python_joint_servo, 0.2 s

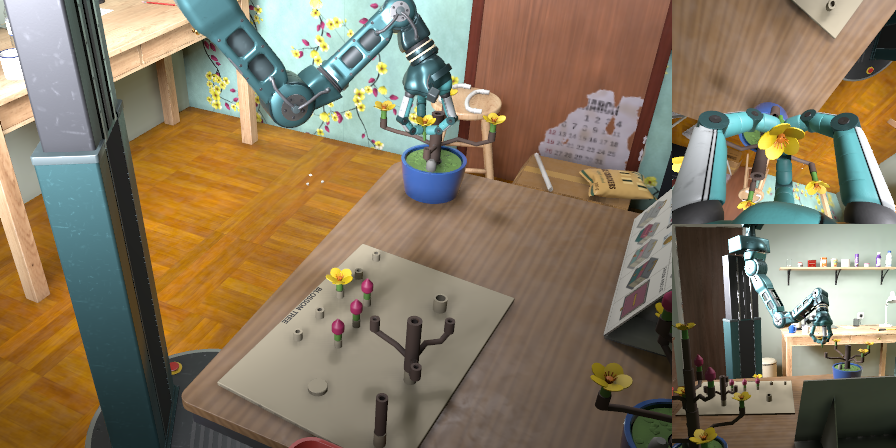R joints -18 26 102 -31 -100 -141, 526 87 213, -1 0 -100, -83 56 0, 6, tips 0 -14 135, 8 4 136, -10 6 136. Torso joints 725. Base. Camera 248 -1156 824, 7 83 -55, 100 -8 0
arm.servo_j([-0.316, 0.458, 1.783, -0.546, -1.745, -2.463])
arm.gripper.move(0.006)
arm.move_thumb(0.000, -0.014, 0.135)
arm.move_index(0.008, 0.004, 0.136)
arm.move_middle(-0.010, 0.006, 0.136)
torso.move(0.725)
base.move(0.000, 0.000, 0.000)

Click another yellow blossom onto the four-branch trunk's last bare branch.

arm.servo_j([-0.333, 0.470, 1.725, -0.511, -1.675, -2.469])
arm.gripper.move(0.000)
arm.move_thumb(0.000, -0.006, 0.130)
arm.move_index(-0.006, -0.002, 0.125)
arm.move_middle(0.003, -0.001, 0.126)
